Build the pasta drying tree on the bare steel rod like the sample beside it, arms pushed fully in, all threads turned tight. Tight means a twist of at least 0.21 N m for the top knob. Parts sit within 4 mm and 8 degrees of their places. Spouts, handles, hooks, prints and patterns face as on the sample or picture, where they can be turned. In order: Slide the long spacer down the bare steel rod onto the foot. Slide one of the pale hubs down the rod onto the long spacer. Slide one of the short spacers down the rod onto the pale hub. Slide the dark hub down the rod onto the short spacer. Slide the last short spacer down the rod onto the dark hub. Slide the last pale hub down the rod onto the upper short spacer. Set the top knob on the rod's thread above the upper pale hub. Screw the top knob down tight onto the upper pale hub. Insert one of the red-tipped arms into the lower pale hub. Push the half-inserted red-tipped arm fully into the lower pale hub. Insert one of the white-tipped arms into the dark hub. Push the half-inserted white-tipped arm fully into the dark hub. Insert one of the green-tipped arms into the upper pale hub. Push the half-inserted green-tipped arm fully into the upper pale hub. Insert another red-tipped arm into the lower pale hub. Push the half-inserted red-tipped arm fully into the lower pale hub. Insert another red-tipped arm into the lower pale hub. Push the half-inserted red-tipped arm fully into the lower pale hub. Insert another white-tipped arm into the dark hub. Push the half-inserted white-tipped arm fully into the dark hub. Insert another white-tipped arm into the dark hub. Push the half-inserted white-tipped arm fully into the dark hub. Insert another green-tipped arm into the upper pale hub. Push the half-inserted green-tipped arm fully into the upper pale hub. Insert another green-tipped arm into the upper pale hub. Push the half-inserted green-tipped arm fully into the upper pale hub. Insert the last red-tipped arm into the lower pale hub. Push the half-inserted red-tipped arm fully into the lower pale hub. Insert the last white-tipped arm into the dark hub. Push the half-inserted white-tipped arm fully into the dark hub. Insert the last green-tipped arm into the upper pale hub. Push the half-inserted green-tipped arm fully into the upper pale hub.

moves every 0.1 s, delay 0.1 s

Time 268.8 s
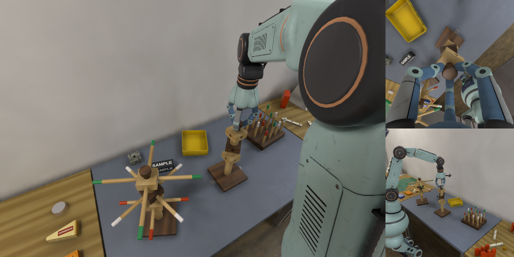C542 R540597370501600501548500412026t500480646i518510646m481511646e539509286 E471542

R500501499500512500500
hold
hold
R500502500t500509496i488494495m510493495
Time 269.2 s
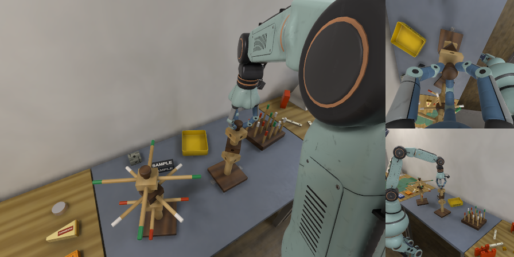C542 R540597370501600501521501402026t500480646i518510646m481511646e539509286 E471542

R500502500499498501500t500503499i496498499m503498499
R500502500499497501500t500499500i501500500m499500500
R500502500500493500500t500497500i503501500m498502500
R499502500500475500500t500496500i504502500m497502500
